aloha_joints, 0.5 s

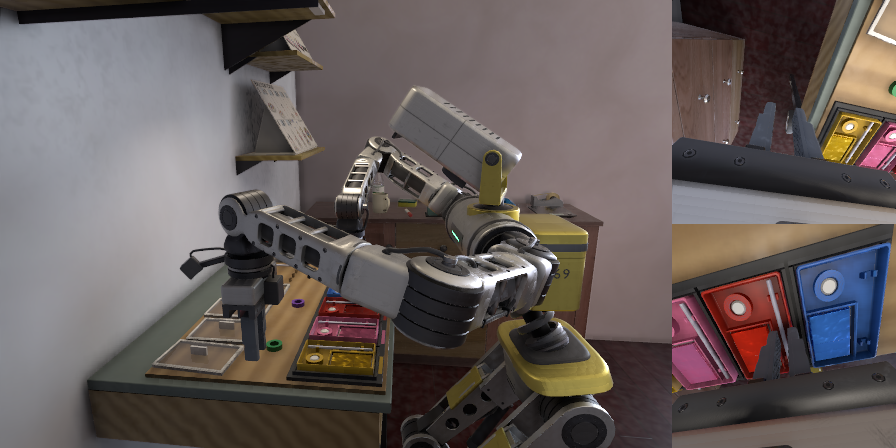R joints 125 31 -119 121 -68 68 83, 343 -98 65, 0 0 -100, -8 -100 0, 11. L joints 107 56 -91 88 -81 103 29, 469 323 142, 0 0 -100, -7 -100 0, 22. Torso joints 276. Base. Camera 296 911 479, 8 -97 -24, -100 -8 -2
[1.862, 0.985, -1.585, 1.544, -1.413, 1.800, 0.503, 0.20, 2.181, 0.542, -2.070, 2.120, -1.180, 1.189, 1.450, 0.10, 0.276, 0.000, 0.000, 0.000]

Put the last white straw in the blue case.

[1.861, 0.986, -1.586, 1.544, -1.413, 1.799, 0.502, 0.20, 2.196, 0.768, -2.133, 1.924, -1.182, 1.338, 1.064, 0.15, 0.276, 0.000, 0.000, 0.000]
